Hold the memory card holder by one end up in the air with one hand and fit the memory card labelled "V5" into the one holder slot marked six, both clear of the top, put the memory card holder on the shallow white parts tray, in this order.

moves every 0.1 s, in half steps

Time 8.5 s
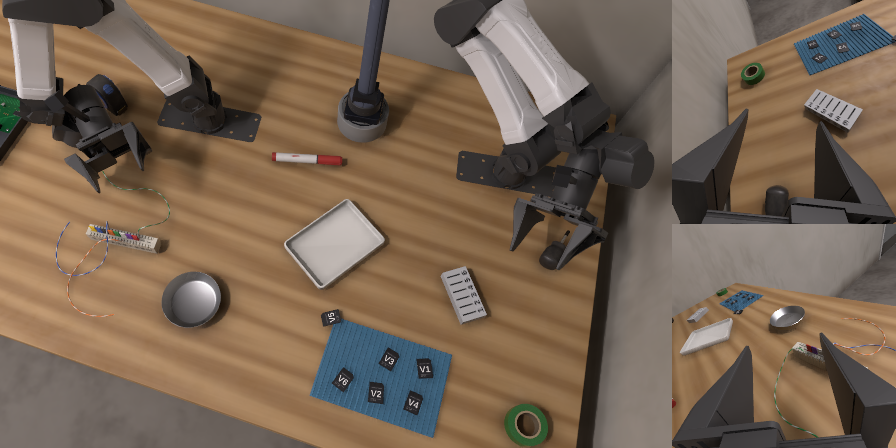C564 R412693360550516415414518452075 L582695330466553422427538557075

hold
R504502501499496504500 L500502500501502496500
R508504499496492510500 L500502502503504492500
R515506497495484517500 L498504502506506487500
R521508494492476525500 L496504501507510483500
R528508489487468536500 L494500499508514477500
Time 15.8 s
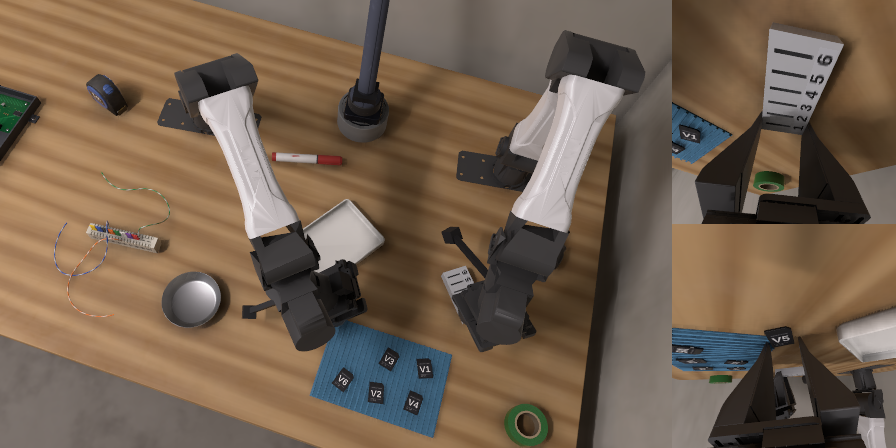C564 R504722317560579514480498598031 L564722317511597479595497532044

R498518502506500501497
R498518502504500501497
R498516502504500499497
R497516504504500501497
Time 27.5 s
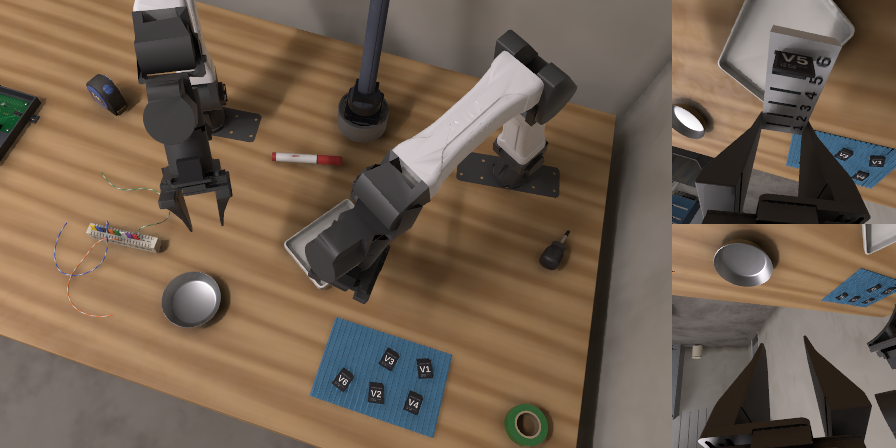C564 R454683337514576437598499521042 L508703335480598494589515458044

R455528535506528503500 L431512522458580483500
R472518523 L446530519466564486500
L463548516476548488500
R488506510502508500500 L482560509484532489500
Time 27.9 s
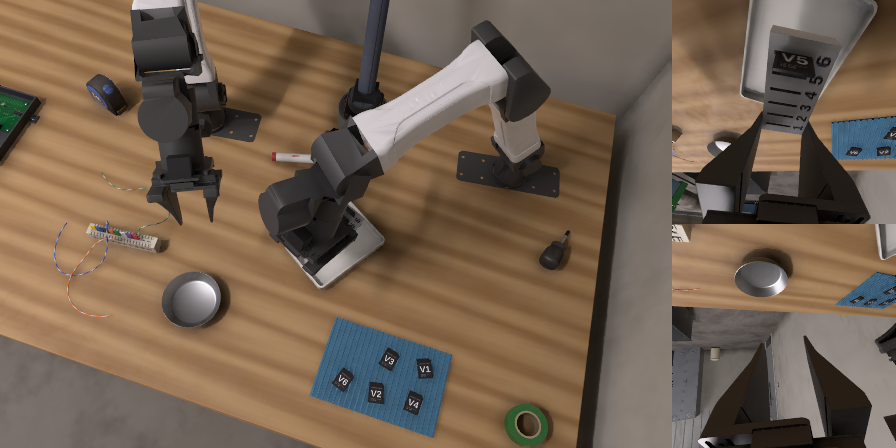C564 R450686340509577437599500514042 L499705341482597485572503431044

R492504509 L498566502492518490500
L510562500496510489500
L511550498
hold
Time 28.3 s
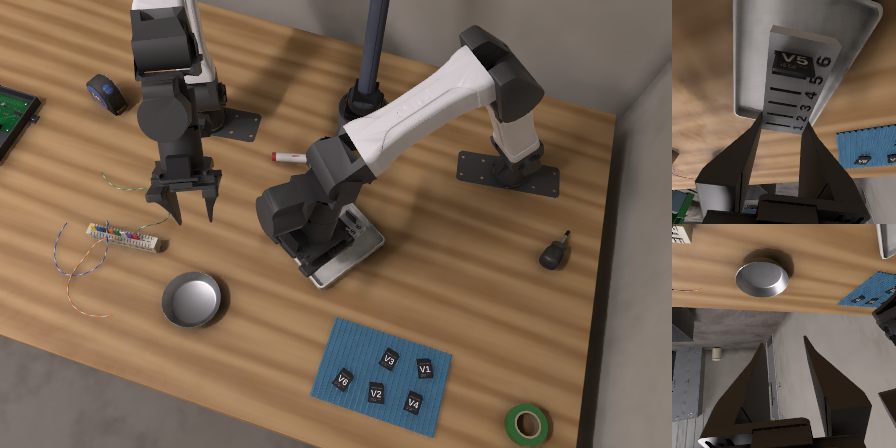C564 R450686340508577437599500513042 L500712342486598485569499427044

L501522494498502498500
hold
L501516496
L500518498
L496526497498500498500
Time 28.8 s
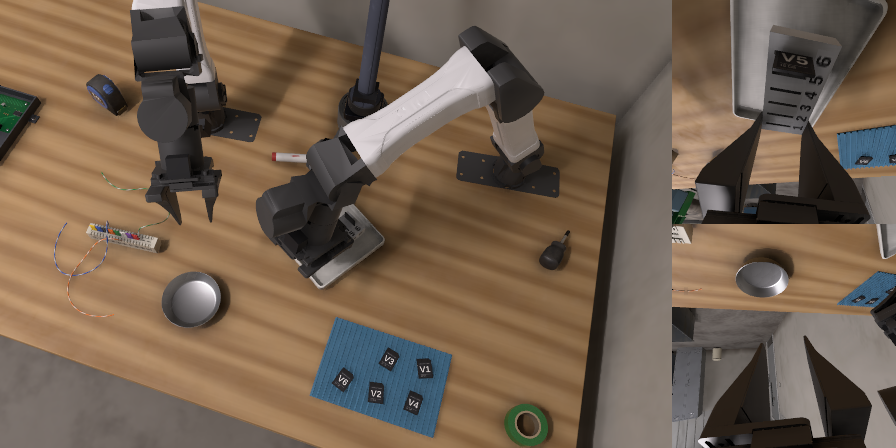C564 R450686340508577437599500513042 L500713342485598484569499427044

L490538496498496500500
L492550499
L496558501
L500558502501496496500
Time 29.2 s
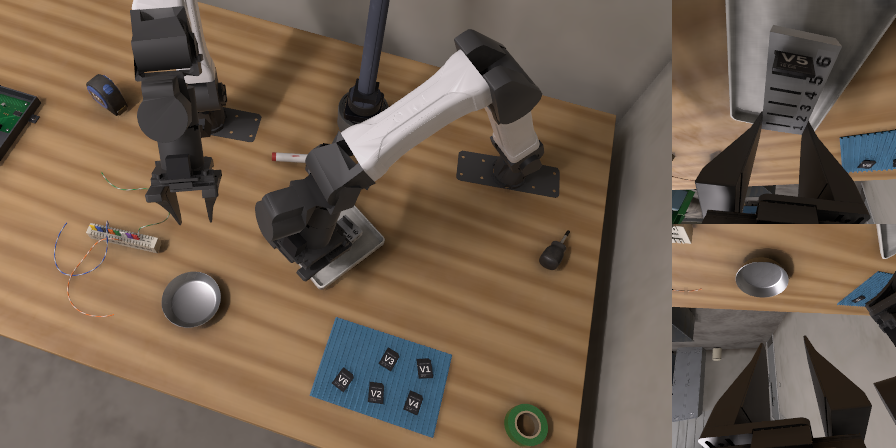C564 R450686340508577437599500513042 L499716341484597483569499428044

L502550502
L500540502
L500532502
hold
L502528502500498498500
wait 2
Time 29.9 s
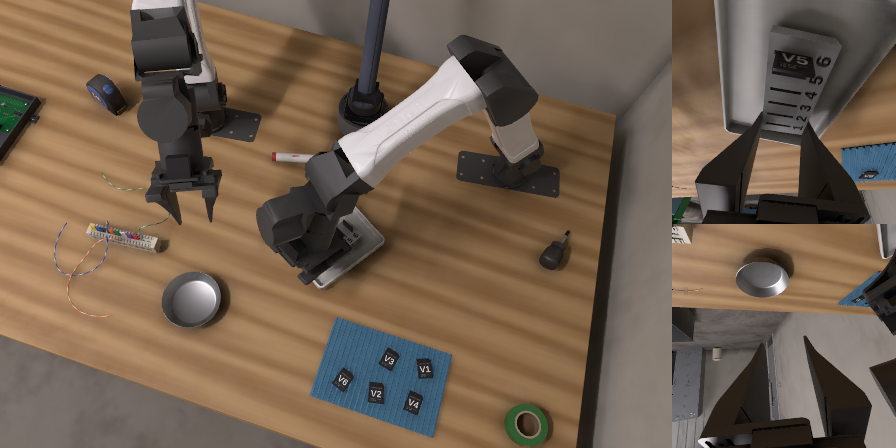C564 R450686340508577437599500513042 L499720342485598484569498428044

L502524502501498496519
L504516503
L509490506
L515460509
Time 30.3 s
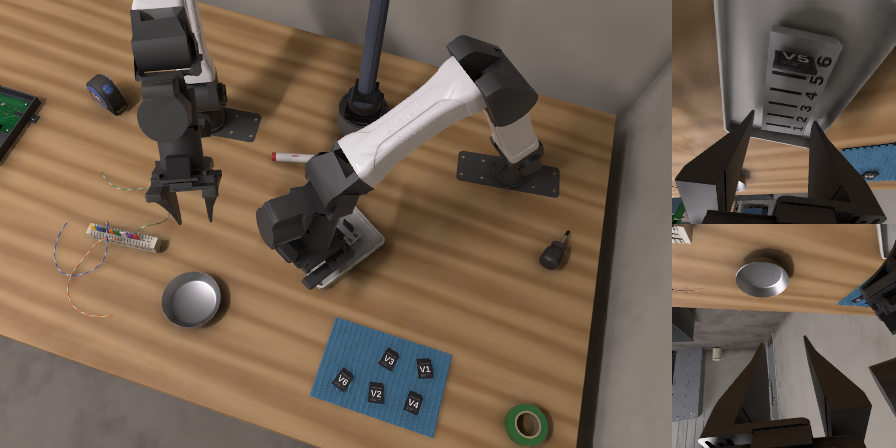C564 R450686340508577437599500513042 L499720342486598484570498428063

L520432514
L522404516501496496500
L522372522498496502500
L527352529495498505500
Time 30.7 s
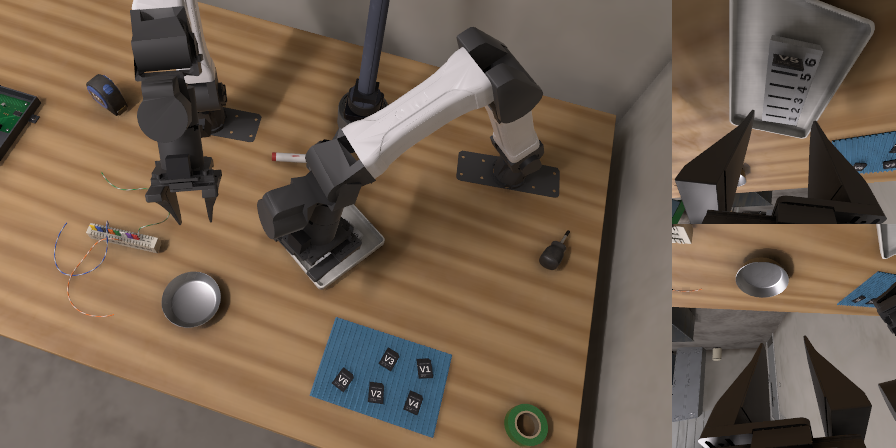C564 R450686340508577437599500513042 L502711343488598485570498429063

L536354539495498507500
L543368544495498505500
L542398540497498504500
L533428530498498502500
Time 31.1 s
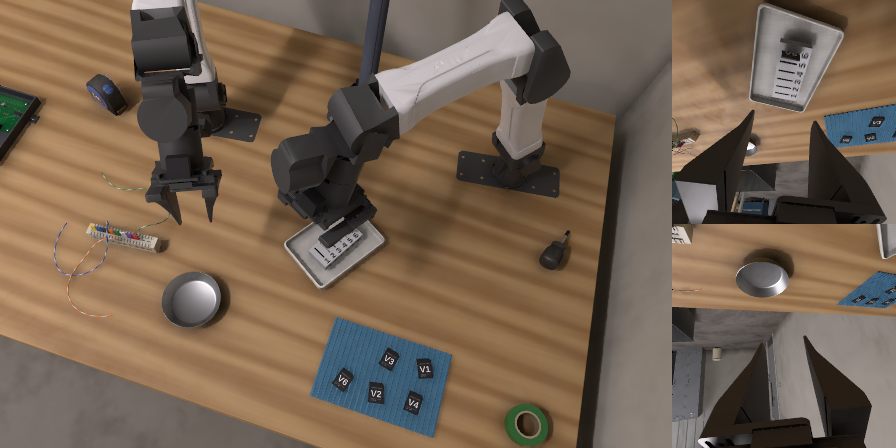C564 R450686340508577437599500513042 L506693349483597483570499428063

L523456518
hold
hold
hold
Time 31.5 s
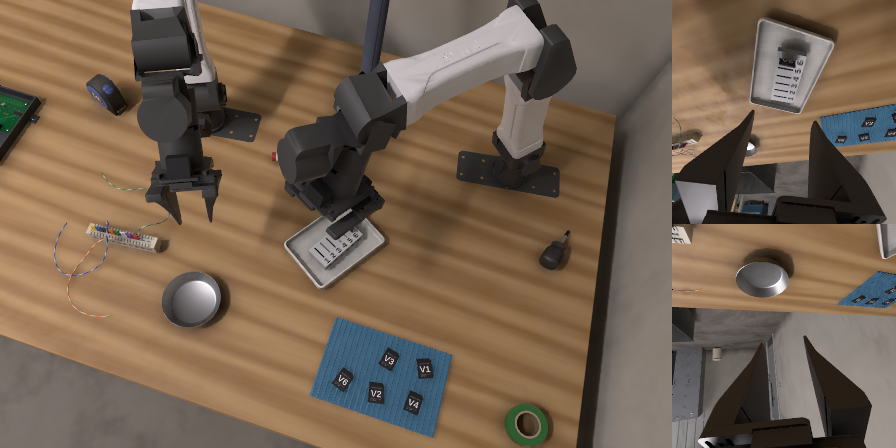C564 R450686340508577437599500513042 L508692350485598484570499428063

hold
L500480500
hold
hold
